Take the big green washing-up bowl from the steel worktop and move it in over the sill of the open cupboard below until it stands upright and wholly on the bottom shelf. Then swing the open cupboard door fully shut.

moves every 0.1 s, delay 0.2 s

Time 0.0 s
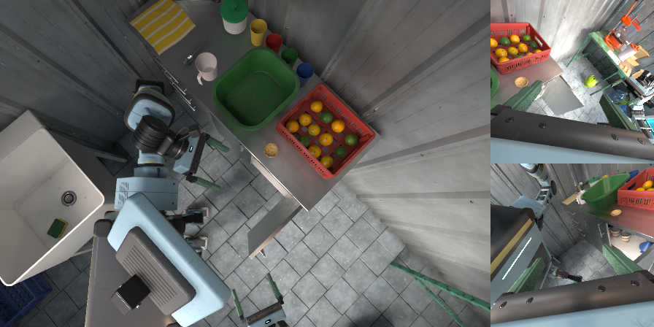C582 R499709184460540583592523533110e485742097 L479679271577556468482470406110e414704338

hold
L500502502499498500500
L500506506497494501497
L500510512495490502500
L500513515493487502500
L500515517492485502500
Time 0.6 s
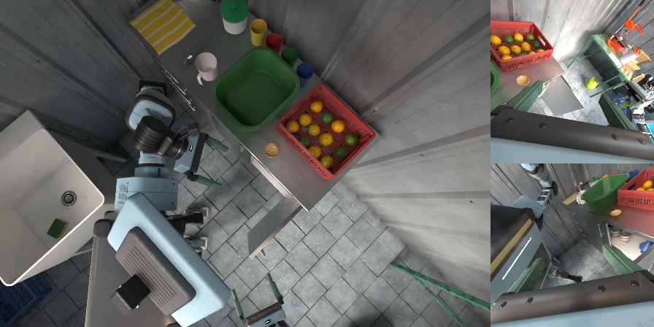C582 R499709184460540583592522533110e485742097 L479681273578555471489467406107e415706338

L500516518492484503496
L501514519492484503500
L501512521492483503500
L501510522492484503500
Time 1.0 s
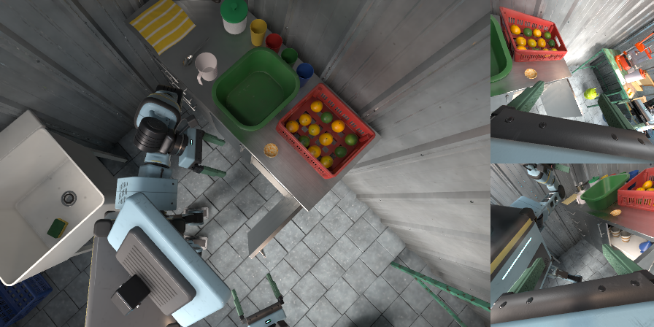C582 R499709184460540583592522533110e485742097 L479687281581555483511456411103e425716338

L502509523492484503496e499509499
L502510523492484503500e491507500
L501510522492484503500e492509501
L501511522492484503500e494509500
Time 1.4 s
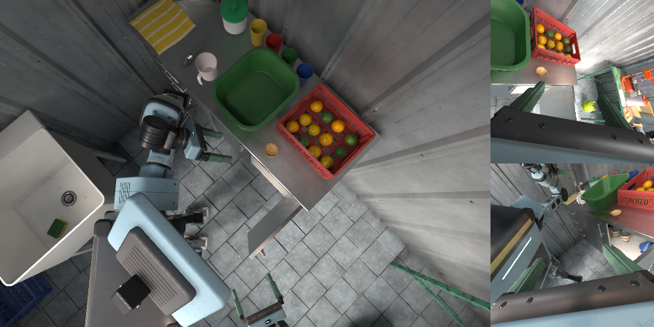C582 R499709184460540583592523533110e485742097 L480692291582558496534446423099e429723337

L501512522492484503495e491508500
L501513521492484503500e484506501
L500514521492484503500e482506501
L500515520492484503500e483507501
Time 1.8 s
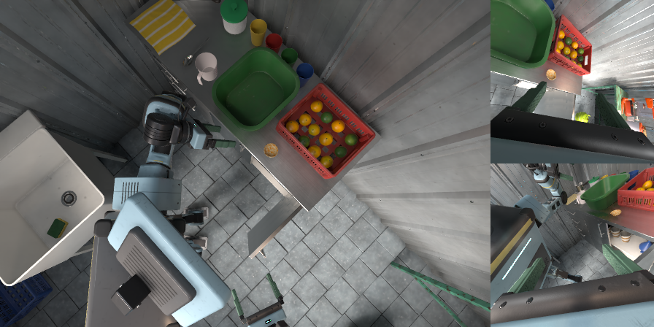C582 R499709184460540583592523533110e485742097 L480697300579561508553439441094e426727337

L500516520492484503496e484506500
L500517519492484503500e483506500
L499518518492484503500e485505499
L498519516492484503500e487506499
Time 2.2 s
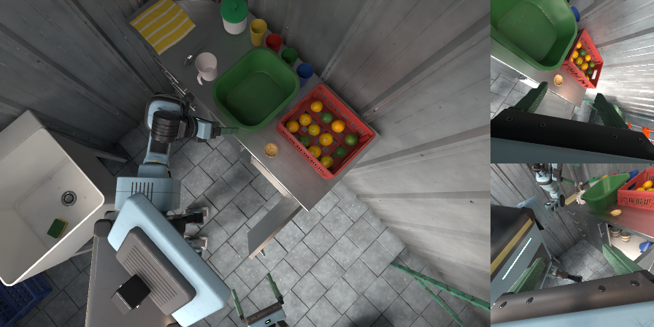C582 R499709184460540583592522533110e485742097 L480704310572566518568436464090e418730337

L498520516492484503496e487504498
L497521515492484503500e486504498
L496521514492484503500e488505498
L495522513492484503500e487505498
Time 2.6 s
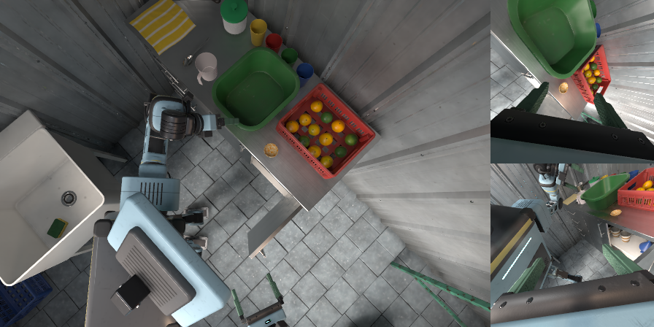C582 R499709184460540583592522533110e485742097 L479712317564572527576436490086e412733337

L495521511492484502496e487504498
L494522510492484503500e488503498
L493523510491484503500e487504497
L493522509491484503500e487503498
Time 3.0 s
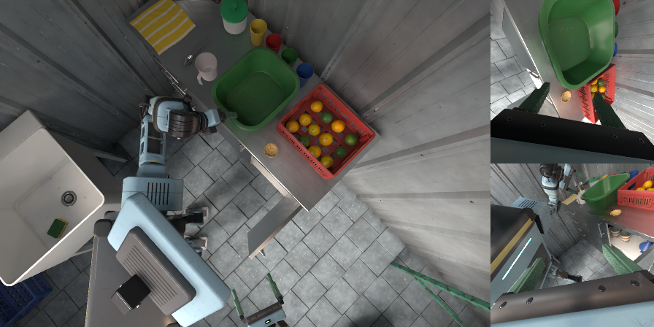C582 R499709184460540583592523533110e485742097 L477722322553578532578440518082e406735336

L493521509492484503496e489500498
L494519511492484503500e487498499
L496517514492485502500e488495498
L498514512493487502500e492494499
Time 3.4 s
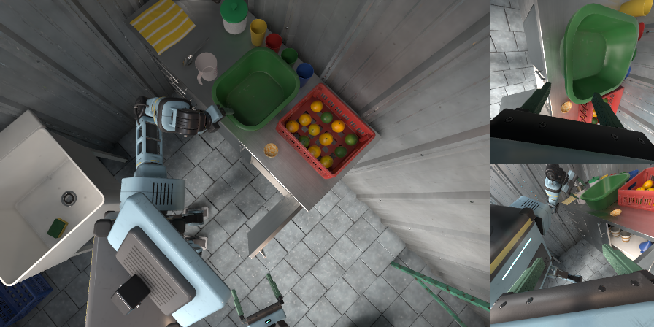C582 R499709184460540583592522533110e485742097 L474731327541585533573447544078e400736335

L498510509495490502500e494495500
L499506505497494501500e496497500
hold
L500500501
